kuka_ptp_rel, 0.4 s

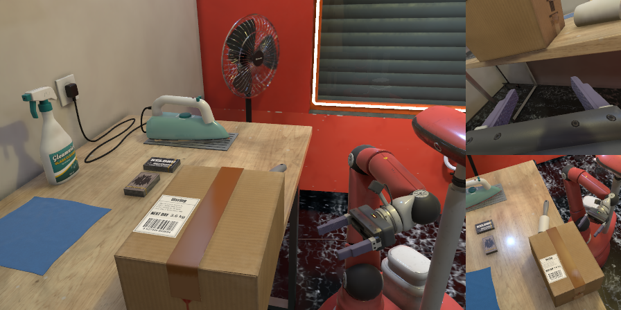R joints -55 -34 10 121 -71 80 -88, 310 111 849, 94 -26 -21, -29 -95 -11, 93. Torso joints 71. Camera 808 619 1411, -41 -80 -44, -88 48 -5

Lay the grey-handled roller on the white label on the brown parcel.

PTP_REL {A1 -0.61, A2 -1.79, A3 -7.98, A4 -8.78, A5 9.13, A6 -3.44, A7 13.24}
GRIP(84.9)
